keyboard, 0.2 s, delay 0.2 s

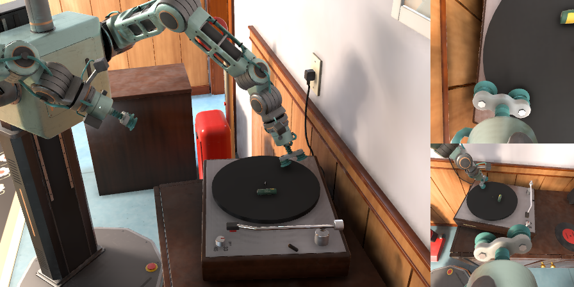R -209 520 955, 80 60 10, 32 -27 -91, 40. L 190 752 1121, 40 87 -30, -88 45 12, 40. Camera 864, -2 52 85, 100 4 0

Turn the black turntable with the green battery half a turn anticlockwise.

L> f5
